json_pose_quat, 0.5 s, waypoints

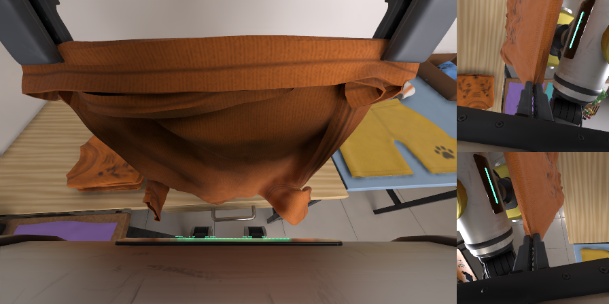R 216 -105 1190, -37 6 -93, 93 1 -37, 4. L 215 114 1189, -37 -6 -93, -93 -1 37, 4. Base. Head 0 58. Camera 109 0 1232, 53 0 -85, 0 -100 0
{"right": {"position": [0.216, -0.105, 1.190], "rotation": [0.154, -0.695, -0.693, 0.115], "gripper": 0.004}, "left": {"position": [0.215, 0.114, 1.189], "rotation": [0.152, 0.701, -0.687, -0.115], "gripper": 0.004}, "base": [0.000, 0.000, 0.000], "head": [0.002, 1.014]}

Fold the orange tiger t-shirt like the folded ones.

{"right": {"position": [0.234, -0.105, 1.157], "rotation": [0.135, -0.698, -0.697, 0.096], "gripper": 0.000}, "left": {"position": [0.233, 0.114, 1.156], "rotation": [0.135, 0.704, -0.691, -0.097], "gripper": 0.006}, "head": [0.002, 1.012]}
